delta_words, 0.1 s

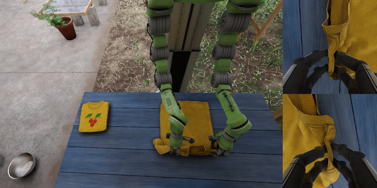R 143 877 178, 2 94 -34, -30 -32 -90, 0, tips 17 -7 148, 18 8 149, -18 8 149, -18 -7 149. L 370 877 166, -15 94 -31, 5 32 95, 0, tips 19 7 147, 18 -8 147, -18 -7 148, -18 9 148. Base. Camera 1750, -5 83 55, 100 6 0

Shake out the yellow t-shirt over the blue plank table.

R left 1 down 7 near 5 tipaway 2 ccw 4t501531481i500457469m500457469r500543469 L down 7 near 5 tipaway 1 tipright 1t500473483i500539473m500541470r500459471
